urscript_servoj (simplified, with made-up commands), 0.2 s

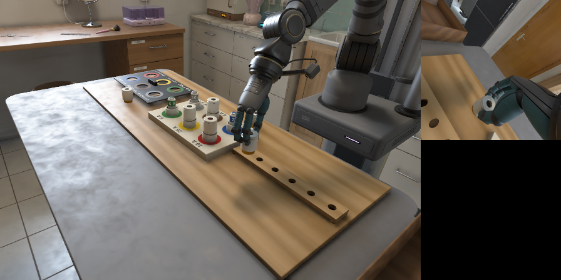R joints -26 20 -25 103 31 26 -32, 553 68 117, -1 1 -100, 98 22 -1, 26, tips 13 19 104, 20 58 105, 5 58 105. Torso joints 499. Base. Camera 938 408 408, -55 -66 -52, -78 62 4
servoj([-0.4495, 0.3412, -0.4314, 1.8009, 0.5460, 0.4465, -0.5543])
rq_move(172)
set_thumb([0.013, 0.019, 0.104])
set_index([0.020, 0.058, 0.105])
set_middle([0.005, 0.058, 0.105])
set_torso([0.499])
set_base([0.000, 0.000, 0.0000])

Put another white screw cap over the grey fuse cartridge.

servoj([-0.0300, 0.2976, -0.2695, 1.7781, 0.8059, 0.7466, -1.2889])
rq_move(218)
set_thumb([0.015, 0.038, 0.099])
set_index([0.019, 0.049, 0.103])
set_middle([0.005, 0.050, 0.102])
set_base([0.000, 0.000, -0.0001])
